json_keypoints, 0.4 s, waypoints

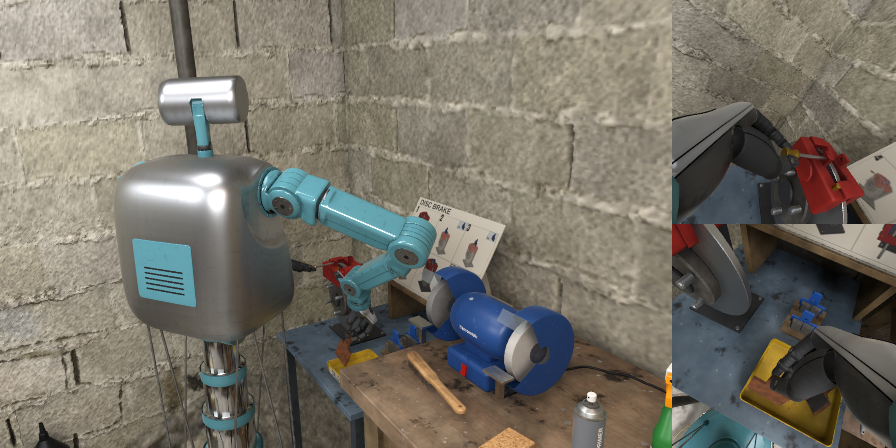R 265 -263 126, -9 54 -83, 72 -54 -43, 0, tips 15 37 124, 21 52 125, 4 53 125. L 385 -73 268, 75 -59 -31, -60 -80 9, 1, tips 15 -36 124, 16 -57 125, 7 -45 63. Base. Camera -1051 -917 909, 85 44 -29, 45 -89 -5
{"right": {"points": [276.8, -328.5, 226.6, 258.1, -257.9, 130.9, 272.8, -269.0, 122.0], "thumb": [15.0, 37.4, 123.9], "index": [21.1, 52.4, 125.2], "middle": [3.9, 53.4, 125.0]}, "left": {"points": [295.8, -1.6, 305.4, 379.1, -80.8, 269.4, 391.5, -64.2, 267.6], "thumb": [15.0, -35.5, 123.9], "index": [16.0, -57.3, 124.9], "middle": [6.6, -45.1, 63.0]}, "base": [0.0, 0.0, 0.000]}

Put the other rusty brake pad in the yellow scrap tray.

{"right": {"points": [274.5, -328.5, 184.0, 255.3, -257.9, 88.3, 269.7, -268.7, 79.5], "thumb": [16.3, 49.5, 119.3], "index": [20.4, 43.7, 121.6], "middle": [4.2, 49.2, 123.1]}, "left": {"points": [295.6, -1.6, 305.5, 379.1, -80.6, 269.5, 391.0, -64.7, 267.8], "thumb": [15.9, -49.5, 118.9], "index": [19.0, -42.7, 119.1], "middle": [6.6, -45.2, 63.0]}}
